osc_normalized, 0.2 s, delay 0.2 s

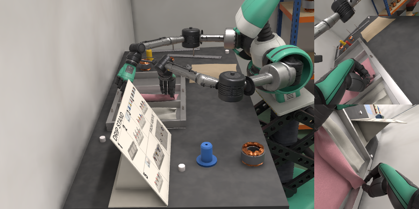R 744 -74 86, 43 -8 -90, 21 98 1, 0, tips 15 40 124, 16 55 125, 7 44 65, -10 42 58, -22 41 53. L 524 -23 70, 1 0 -100, 27 96 0, 0, tips 15 -46 122, 19 -58 125, 3 -58 125, -13 -52 121, -27 -54 109. Base. Camera 758 1527 845, -9 -88 -46, -99 14 -7

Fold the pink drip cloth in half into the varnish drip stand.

[-0.011, -0.034, -0.033, 0.000, 0.000, 0.000, 1.00, 0.000, 0.000, 0.000, 0.000, 0.000, 0.000, 0.000, 0.000, 0.000, 0.000, 0.000, 0.000, 0.000, 0.000, 0.000, -0.012, -0.030, -0.040, 0.000, 0.000, 0.000, 1.00, 0.000, 0.000, 0.000, 0.000, 0.000, 0.000, 0.000, 0.000, 0.000, 0.000, 0.000, 0.000, 0.000, 0.000, 0.000, 0.000, 0.000, 0.000]
